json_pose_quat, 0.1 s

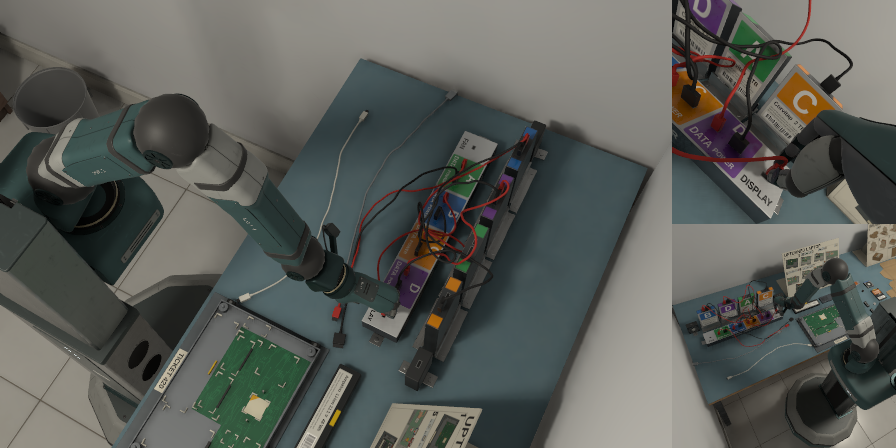R 189 -525 67, 7 -8 -99, 13 -99 9, 0, tips 15 38 124, 16 55 125, 7 44 63. Base. Camera -240 -782 1431, 35 28 -89, 49 -87 -7
{"arm": {"position": [0.189, -0.525, 0.067], "rotation": [0.042, 0.996, 0.069, 0.033], "gripper": 0.000, "thumb": [0.015, 0.038, 0.124], "index": [0.016, 0.055, 0.125], "middle": [0.007, 0.044, 0.063]}, "base": [0.000, 0.000, 0.000]}

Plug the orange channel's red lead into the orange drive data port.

{"arm": {"position": [0.189, -0.525, 0.071], "thumb": [0.016, 0.052, 0.119], "index": [0.018, 0.043, 0.120], "middle": [0.007, 0.045, 0.062]}}
